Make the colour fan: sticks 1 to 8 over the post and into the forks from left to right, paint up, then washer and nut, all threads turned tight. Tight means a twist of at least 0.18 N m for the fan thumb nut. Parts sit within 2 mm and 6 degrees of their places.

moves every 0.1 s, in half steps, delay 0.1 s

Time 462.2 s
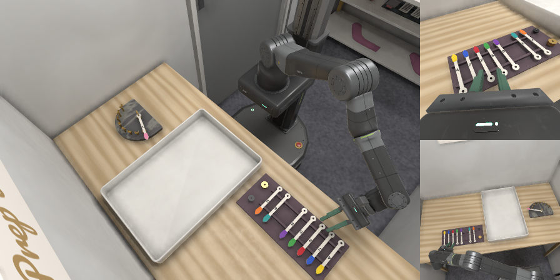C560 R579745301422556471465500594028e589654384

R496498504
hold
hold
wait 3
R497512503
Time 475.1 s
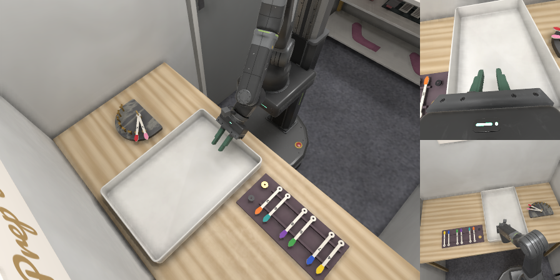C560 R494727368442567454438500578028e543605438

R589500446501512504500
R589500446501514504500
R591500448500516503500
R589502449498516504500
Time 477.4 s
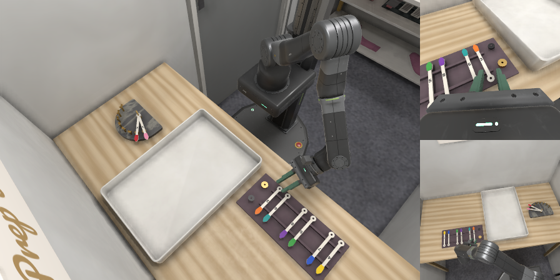C560 R546745337425561472465500594028e572629399

hold
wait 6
R497514500
R494526500
R494526500
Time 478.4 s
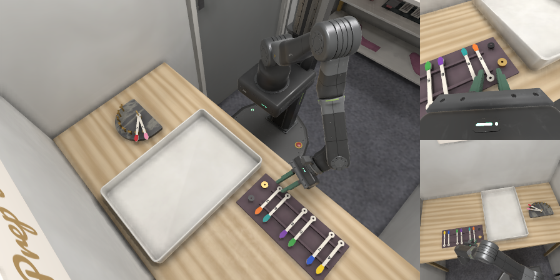C560 R546748337425561472465500594028e572631398

R497518500
R499510501
hold
hold
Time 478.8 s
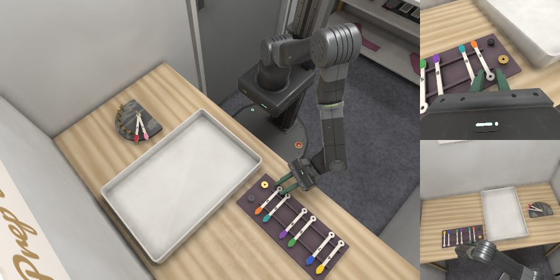C560 R545751337425561472465500594028e572633396

R500498503500500500472
hold
hold
hold
hold
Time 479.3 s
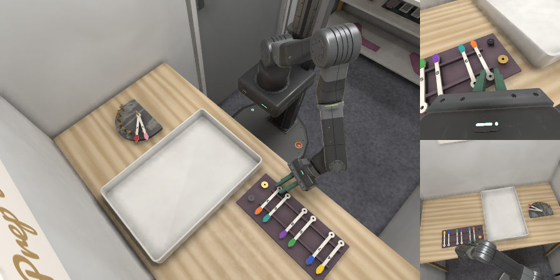C560 R545751337425561472465500594017e572632396

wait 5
R497468503
R491436505500498500500
R473418518503496500500
R452420531504494499500
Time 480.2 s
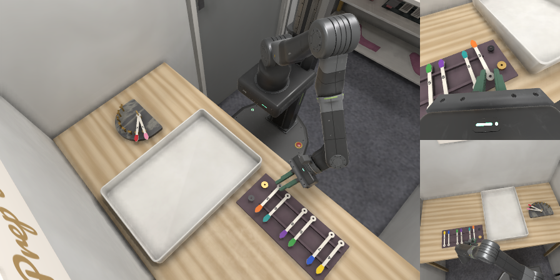C560 R543740338426561472464499593017e569625403

R432434542504490499500
R418452550504486499500
R412468555504486499500
R410480557504486499500
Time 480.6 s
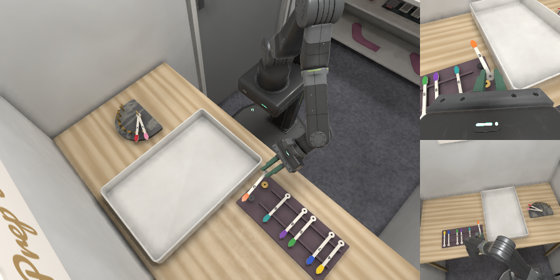C560 R526729348430563467455497589017e558613419

R409488555504486496500
R408494556503488494500
R408496559502490496500
R408498559500492497500
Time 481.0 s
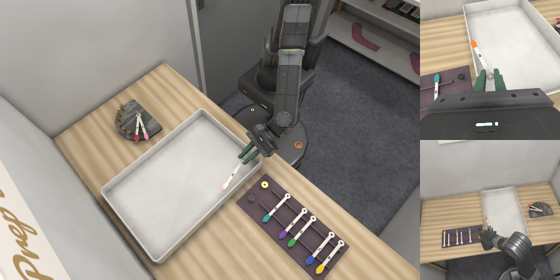C560 R506728360435566462447496584017e548608430

R409498558499492499500
R408498556497494497500
R406498558497494497500
R408500559497494497500
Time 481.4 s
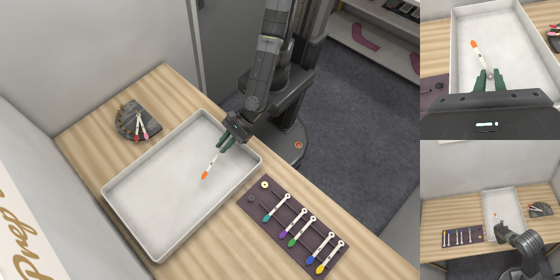C560 R486728372439567457442499581017e540605439

R409498558497496497500
R409498558497498497500
R406498558497500497500
R406500558497498497500
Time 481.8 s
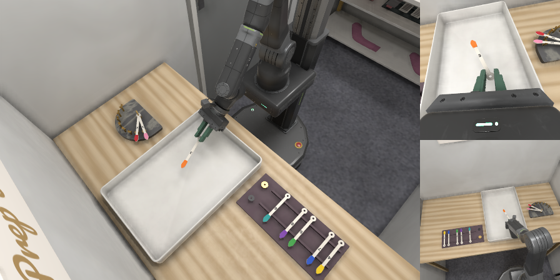C560 R466728385442567454440502580017e531605445

R408500556
R409498558497496500500
R408496556494494503500
R406498558493492504500
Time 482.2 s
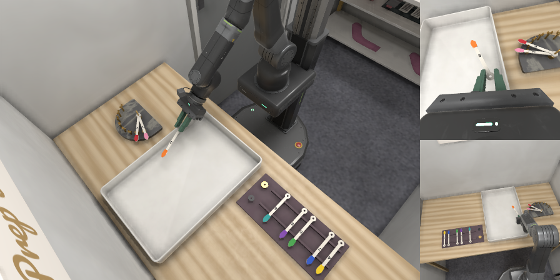C560 R446728397444567451437505578018e520607450

R406496558494490505500
R410498557496488504500
R409498555498486504500
R409498555500484506500
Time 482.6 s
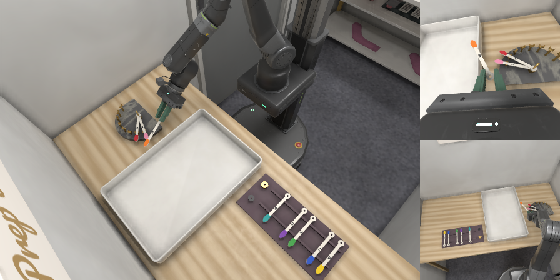C560 R426728409447564444430505571017e507611456

R410500557500484506500
R412502555500486506500
R416512551501492507500
R429524544500498508500
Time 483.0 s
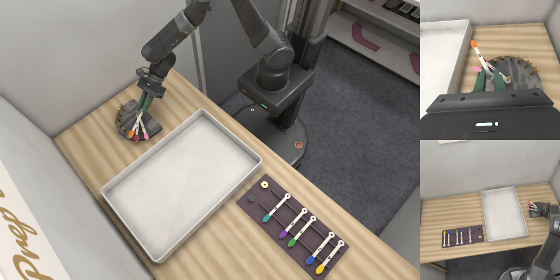C560 R406729421451562439423502564017e494618462

R454534530
R478534515500502503500
R494520505
hold
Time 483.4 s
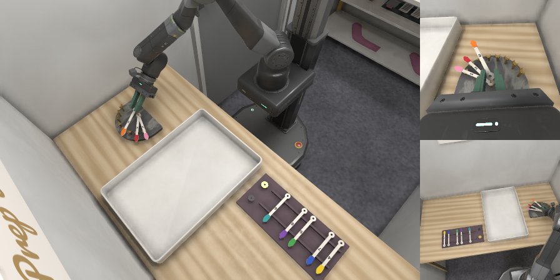C560 R399736426449560439423500564017e486624464

hold
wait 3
R504498499
R506498497
R506498497
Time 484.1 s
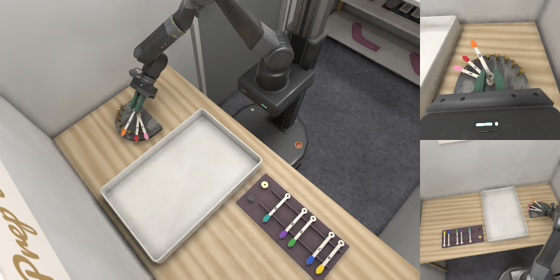C560 R400736426449561439423500564017e486624464

hold
hold
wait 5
R503502500
R503506500
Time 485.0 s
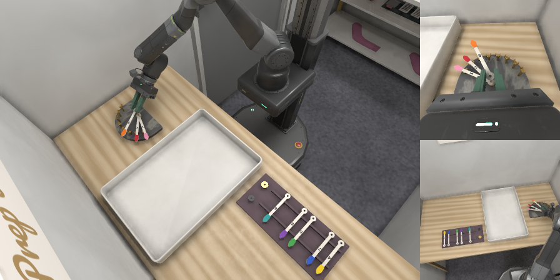C560 R400736425449561439423500564017e486624464

R503508500
R503508500
R503510500
R503510500
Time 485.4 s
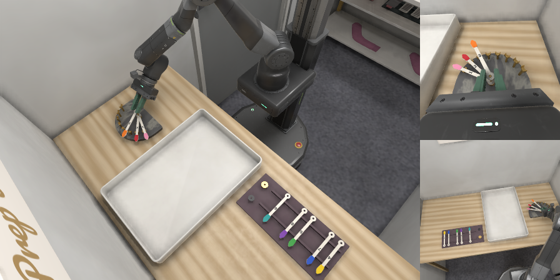C560 R400739425449561439423500564017e484626464

R504510499
R504510499
R503510500
R503508500
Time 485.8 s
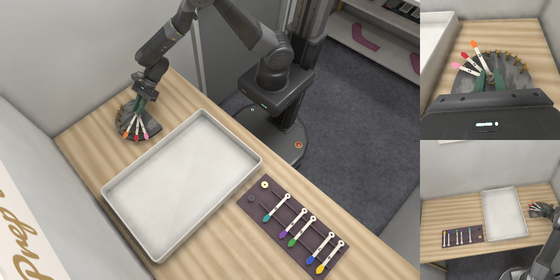C560 R400741425449560439423500564017e483627464

R503498500
hold
hold
hold
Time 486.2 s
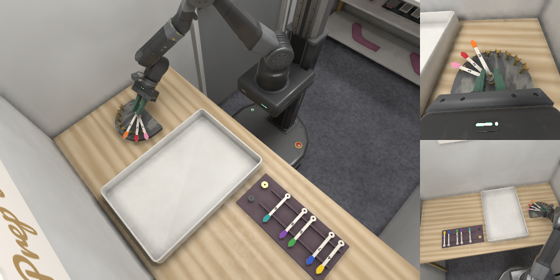C560 R400741425449561439423500564017e483627464

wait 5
R503496500
R503494500
R503496500
R503504500
R503508500
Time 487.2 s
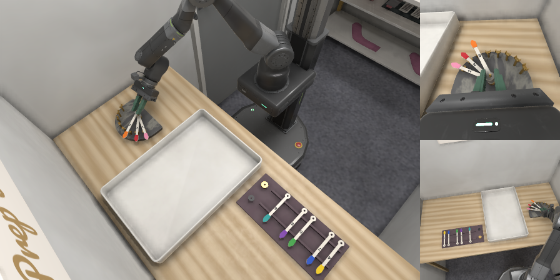C560 R400741425449561439423500564017e483627464

R501510501
R503510500
R503510500
R504510502
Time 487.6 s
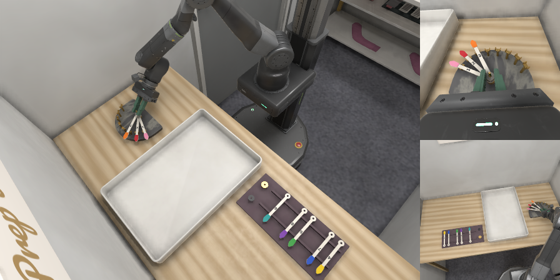C560 R400743425449561439423500564017e481628464

R504508502
hold
hold
R503498500500500500511
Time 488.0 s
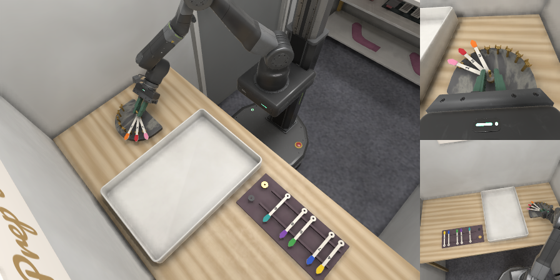C560 R400745425449561439423500564017e481629464

hold
hold
hold
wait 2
R501464499
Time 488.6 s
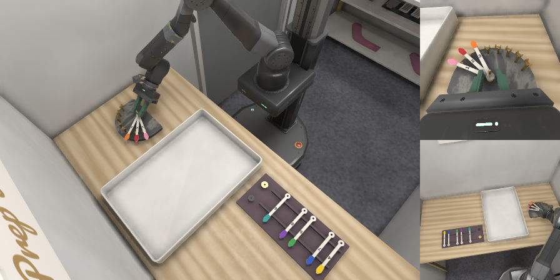C560 R400745426449561439423500564028e480629464

R506432497
R529418481500498500500
R554428464500496497500
R574450447502496496500
